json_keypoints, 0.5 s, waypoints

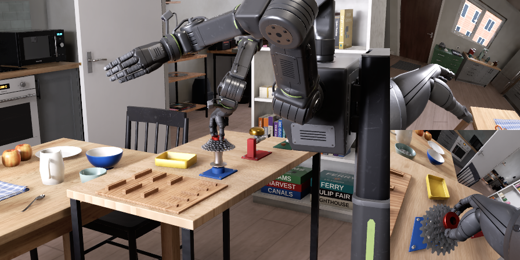R 423 -138 126, 0 0 -100, 72 -70 0, 36, tips 12 16 104, 20 64 105, 6 64 105, -8 36 47, -18 35 43. L 449 408 424, 89 4 -45, 4 -100 0, 81, tips 13 10 103, 18 -89 104, 3 -89 105, -11 -90 102, -24 -88 86. Base. Camera -246 1493 567, 41 -88 -23, -91 -41 -3
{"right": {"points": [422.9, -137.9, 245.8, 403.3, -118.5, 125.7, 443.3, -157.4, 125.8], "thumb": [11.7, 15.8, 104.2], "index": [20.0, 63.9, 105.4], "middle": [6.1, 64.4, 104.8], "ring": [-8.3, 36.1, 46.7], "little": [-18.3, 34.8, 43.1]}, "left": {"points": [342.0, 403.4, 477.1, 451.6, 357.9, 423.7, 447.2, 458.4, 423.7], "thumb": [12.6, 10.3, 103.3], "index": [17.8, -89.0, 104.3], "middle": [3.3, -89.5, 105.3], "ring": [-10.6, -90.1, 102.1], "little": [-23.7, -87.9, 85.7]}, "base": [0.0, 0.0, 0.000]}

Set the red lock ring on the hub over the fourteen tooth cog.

{"right": {"points": [424.1, -136.9, 245.0, 419.9, -108.6, 124.7, 428.2, -167.9, 125.4], "thumb": [11.9, 14.3, 104.3], "index": [20.0, 65.7, 105.5], "middle": [6.1, 66.0, 105.1], "ring": [-8.4, 35.5, 47.0], "little": [-17.8, 34.0, 43.7]}, "left": {"points": [342.6, 402.5, 477.3, 452.1, 356.9, 423.8, 447.8, 457.4, 423.9]}, "base": [-0.1, 0.1, 0.000]}
